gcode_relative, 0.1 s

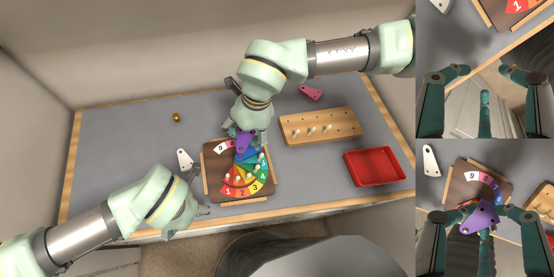R 506 2 172, 0 3 -100, -25 -97 -2, 41, tips 0 -29 147, 24 13 146, -25 14 146. L 372 218 124, 0 -1 -100, -28 -96 1, 55, tips 0 35 147, 30 -18 146, -31 -18 146. Base. Camera 284 151 683, 43 -9 -90, -30 -95 -5

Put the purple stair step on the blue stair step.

T1 G91 G1 X0.2 Y0.3 Z-5.2 A0.0 B0.0 C0.0 S25.9
T2 G91 G1 X0.0 Y0.0 Z0.0 A0.0 B0.0 C0.0 S54.5
